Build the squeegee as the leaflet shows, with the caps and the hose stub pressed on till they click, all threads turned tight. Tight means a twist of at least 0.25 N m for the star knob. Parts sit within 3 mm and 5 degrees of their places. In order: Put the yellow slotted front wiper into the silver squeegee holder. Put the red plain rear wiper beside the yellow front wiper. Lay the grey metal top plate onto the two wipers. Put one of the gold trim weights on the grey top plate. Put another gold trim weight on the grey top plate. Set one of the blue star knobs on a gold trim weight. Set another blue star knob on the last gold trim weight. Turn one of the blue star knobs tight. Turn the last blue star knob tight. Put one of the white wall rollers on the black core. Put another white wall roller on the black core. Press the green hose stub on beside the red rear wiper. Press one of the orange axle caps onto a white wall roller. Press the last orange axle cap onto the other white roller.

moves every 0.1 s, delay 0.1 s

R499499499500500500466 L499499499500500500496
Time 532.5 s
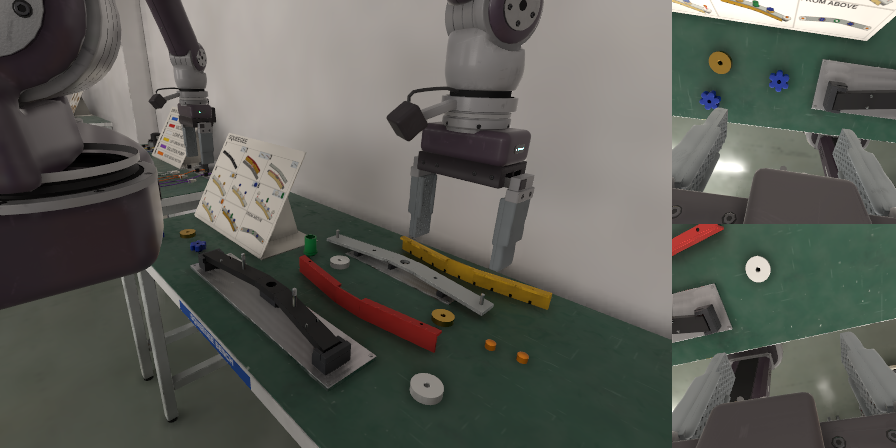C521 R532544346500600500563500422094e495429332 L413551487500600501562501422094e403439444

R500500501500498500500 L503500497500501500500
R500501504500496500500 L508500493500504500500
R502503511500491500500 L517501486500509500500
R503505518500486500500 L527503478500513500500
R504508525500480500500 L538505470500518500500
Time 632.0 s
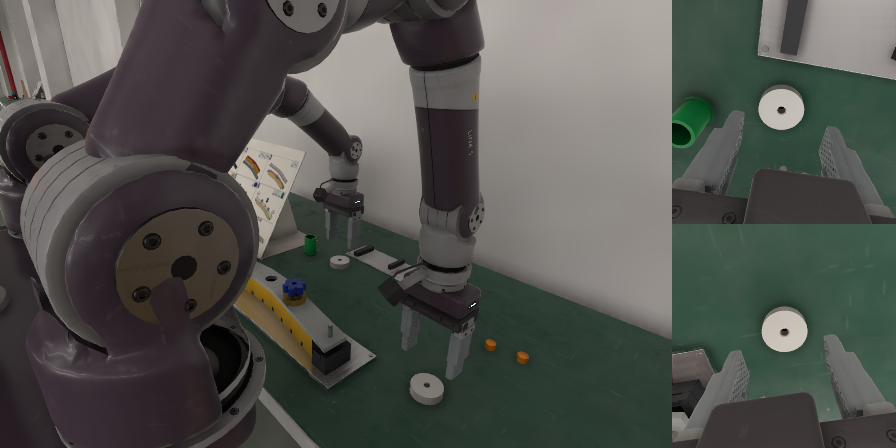C521 R535597362500600500566500425068e512476342 L503597468500600499565499424068e461504425

hold
R499506499e500507500 L499505499
R499514499 L498513498
R499525499 L497524498
R500530499 L498530498
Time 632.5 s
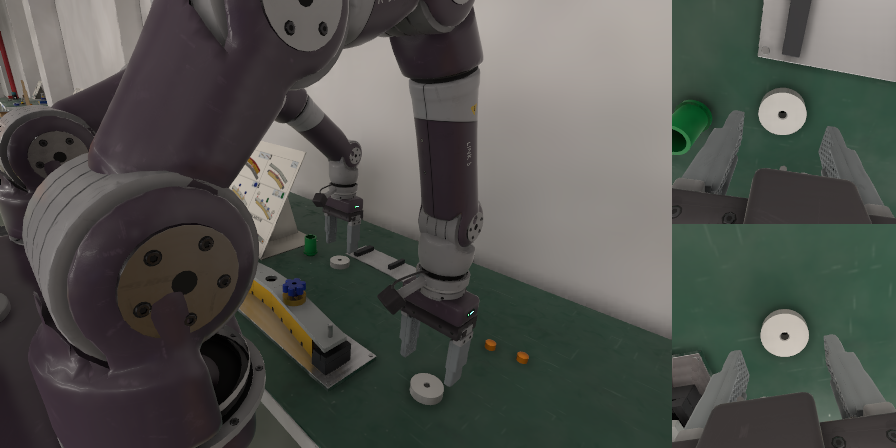C521 R535601362500600500566500425068e512479342 L503601468500600500565500424068e461507426

R499528499 L498529498
R499519499 L499519499501500499500
R499509499 L499508500
hold
hold
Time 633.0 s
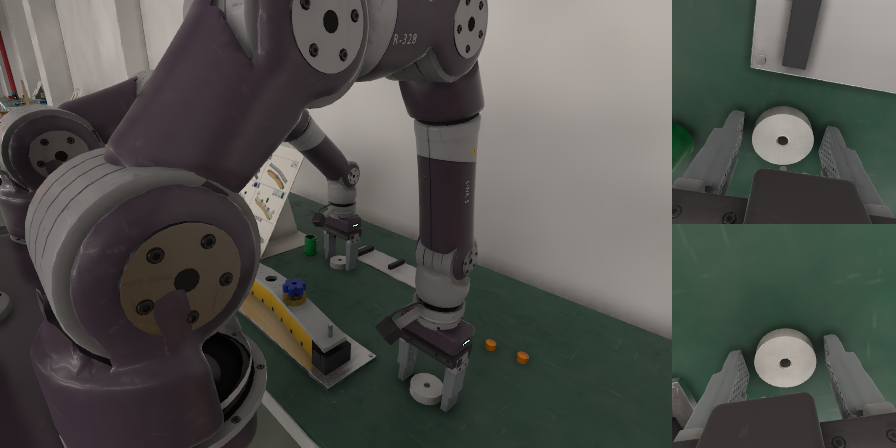C521 R535611362500600500566500425068e516488346 L502612467500600500565500424068e462515426

R500499499501500500460 L499499499500500500460
R500500499501500500460 L499499499500500500460
R499500499500500500460 L499499499500500500460
R499500500500500500490 L499499499500500500490
R499500500500500500490 L500499499500500500490
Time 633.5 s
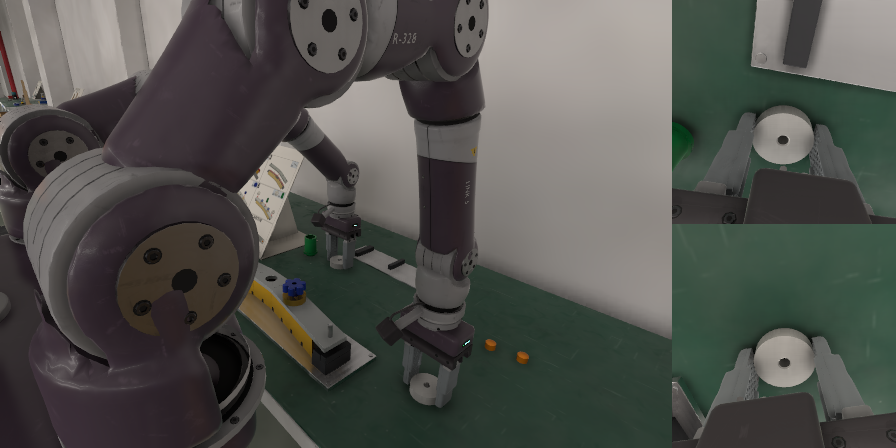C521 R535611362500600500566500425049e516488345 L502612467500600500565500424049e462515426

R500500499500500500490 L500499499500500500490
hold
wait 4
R499496500 L499493499
R498491500 L497486499
R494483501 L491475499
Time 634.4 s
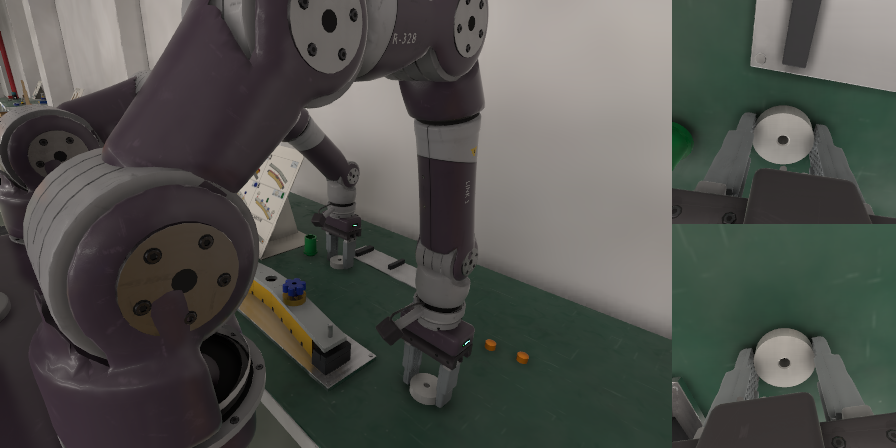C521 R535610362500600500566500425049e516487345 L502611467500600500565500424049e461513426

R488476503 L482468497
R477473507 L468468496
R468473511 L454475494
R462473513 L444482494
R459473514 L439487494
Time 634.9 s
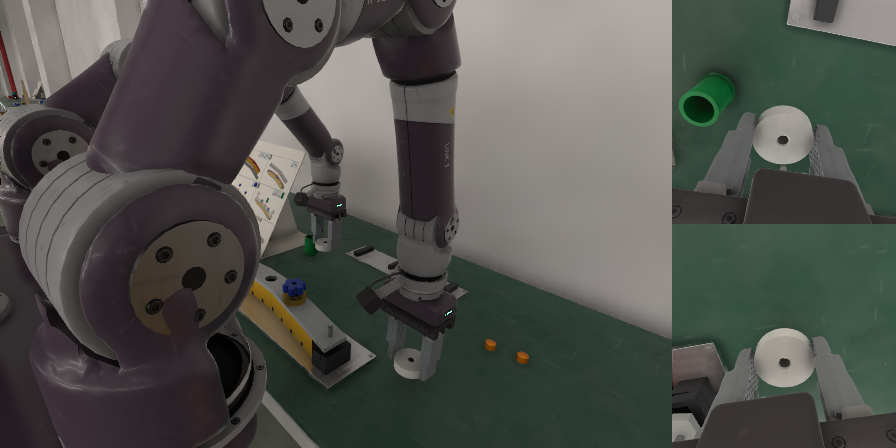C521 R524598366501600500566500425049e504475345 L488597466501600500565500424049e451492425

R458474514 L437489493
R459474514 L438489493
R464477512 L438489493
R468481510 L438489492
R475490508 L438489492
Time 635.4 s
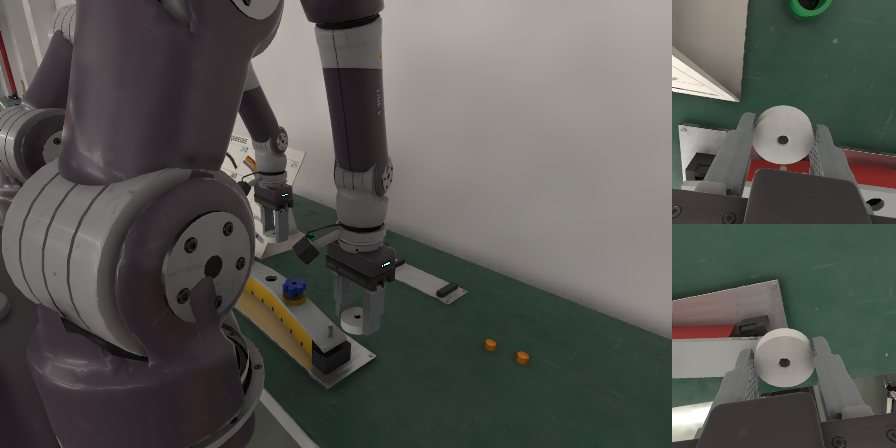C521 R506586373501600500566500425049e491467345 L459592463501600500565499424049e437480425

R482498506 L440490492
R489504503 L446491494
R495507501 L455492494
L468494495
L480496496
